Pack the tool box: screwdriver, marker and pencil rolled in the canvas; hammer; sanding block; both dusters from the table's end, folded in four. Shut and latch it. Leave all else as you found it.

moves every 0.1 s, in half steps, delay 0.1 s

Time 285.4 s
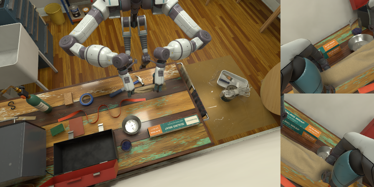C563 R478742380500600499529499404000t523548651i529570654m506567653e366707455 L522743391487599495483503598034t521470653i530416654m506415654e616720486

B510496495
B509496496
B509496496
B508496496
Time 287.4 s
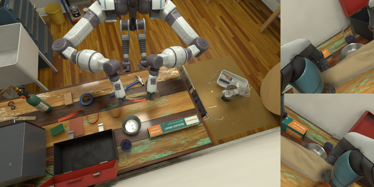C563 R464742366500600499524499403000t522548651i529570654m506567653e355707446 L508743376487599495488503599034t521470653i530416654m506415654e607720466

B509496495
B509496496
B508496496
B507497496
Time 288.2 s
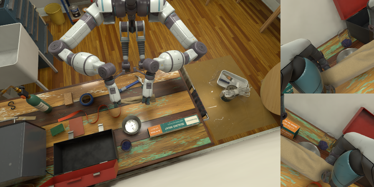C563 R457742360500600499522499402000t522548651i529570654m506567653e351707443 L502743368487599496490503599034t521470653i530416654m506415654e603720457

B501499500
B502499500
B503499498
B504498497
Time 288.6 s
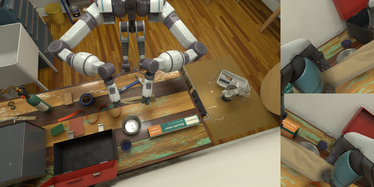C563 R456742360500600499521498402000t522548651i529570654m506567653e350707442 L501743368487599495490503599034t521470653i530416654m506415654e602720456

B505497497
B507497497
B508497496
B508496496
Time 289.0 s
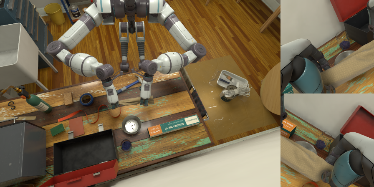C563 R453742357500600499520498402000t522548651i529570654m506567653e348707441 L498743365487599496491503600034t521470653i530416654m506415654e600720451

B509496496
B509496495
B509496495
B509496495
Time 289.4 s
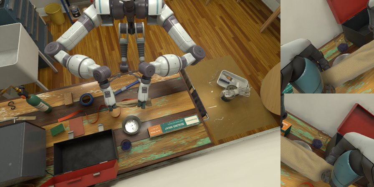C563 R449742353500600499519499402000t522548651i529570654m506567653e345707439 L494743360487599496492503600034t521470653i530416654m506415654e597720446

B509496496
B508496496
B507497496
B505497497
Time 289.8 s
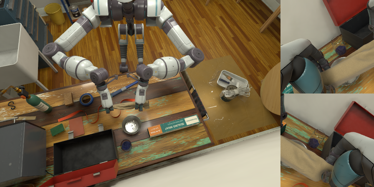C563 R445743350500600499518499402000t522548651i529570654m506567653e342707437 L490743356487599496494503600034t521470653i530416654m506415654e594720440

B504498498
B503499498
hold
B501499500
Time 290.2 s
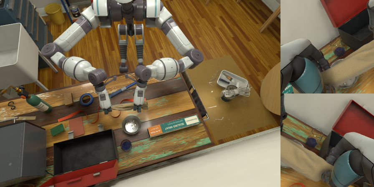C563 R443742349500600499517499402000t522548651i529570654m506567653e341707436 L488743355487599496494503600034t521470653i530416654m506415654e593720438

B502499500
B503499499
B504498497
B506497497
